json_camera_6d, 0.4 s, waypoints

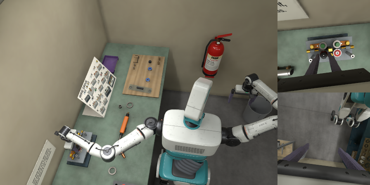R 712 67 1581, 7 57 82, -98 -11 16, 128. L -432 389 1578, 7 57 82, 13 -82 56, 37. Base. Camera 1600, -7 -57 -82
{"right": {"position": [0.712, 0.067, 1.581], "rotation": [-0.182, 0.813, -0.554, -0.981, -0.108, 0.164], "gripper": 0.128}, "left": {"position": [-0.432, 0.389, 1.578], "rotation": [-0.989, -0.067, 0.132, 0.130, -0.818, 0.561], "gripper": 0.037}, "base": [0.000, 0.000, 0.000]}

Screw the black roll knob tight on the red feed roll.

{"right": {"position": [0.712, 0.067, 1.581], "rotation": [-0.182, 0.812, -0.554, -0.981, -0.108, 0.164], "gripper": 0.128}, "left": {"position": [-0.432, 0.389, 1.578], "rotation": [-0.991, -0.051, 0.121, 0.111, -0.818, 0.564], "gripper": 0.042}, "base": [0.000, 0.000, 0.000]}
